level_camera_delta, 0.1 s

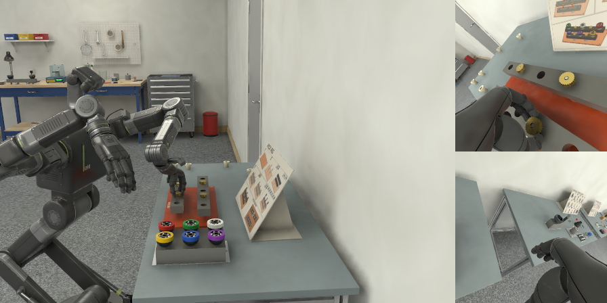R -305 387 1102, 0 100 1, 72 1 -70, 96, tips 15 -12 123, 21 106 124, 4 106 125, -13 107 122, -28 104 102. L -212 614 1612, 1 100 0, -45 0 -89, 27, tips 15 -26 124, 24 -67 125, 7 -68 125, -10 -40 66, -22 -39 60. Base. Camera 706, 0 26 97, 100 1 0

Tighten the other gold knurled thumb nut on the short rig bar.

R501499500500500500500 L500499500500495501496t500496500i499500500m500499500r500500499l501499499 B500500500
